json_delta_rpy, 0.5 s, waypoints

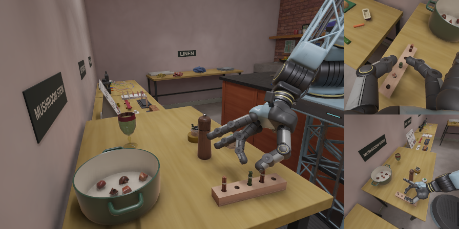R 671 348 100, 67 38 -64, 51 -86 1, 20, tips 0 -23 176, 30 125 157, 0 21 178, -30 125 157. Camera 960 740 384, -20 -93 -32, -97 23 -5

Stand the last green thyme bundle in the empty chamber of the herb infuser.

{"arm": {"position": {"x": -1.0, "y": -0.1, "z": -33.6}, "thumb": {"thumb_x": 0.0, "thumb_y": 0.1, "thumb_z": -0.3}, "index": {"index_x": 0.0, "index_y": 0.1, "index_z": 0.3}, "middle": {"middle_x": 0.0, "middle_y": 0.1, "middle_z": 0.0}, "ring": {"ring_x": 0.0, "ring_y": -0.1, "ring_z": 0.0}}}
